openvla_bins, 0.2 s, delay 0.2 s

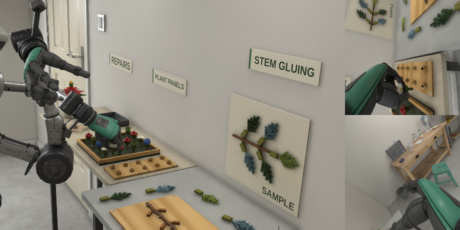R -216 -70 886, 87 45 -19, -37 35 -86, 96, tips 15 -12 123, 21 106 124, 4 106 125, -13 107 122, -28 104 102. L -208 115 1461, 10 67 74, -97 -10 23, 6, tips 15 -33 124, 15 -63 125, 7 -44 69, -10 -41 61, -21 -40 56. Base. Camera 1414, 3 -96 -28

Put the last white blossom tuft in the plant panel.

128 128 128 128 128 128 255 128 128 128 128 128 128 128 128 128 128 128 128 128 128 128 128 114 161 128 128 128 0 128 128 128 128 128 128 128 128 127 128 128 127 128 127 127 128 128 128
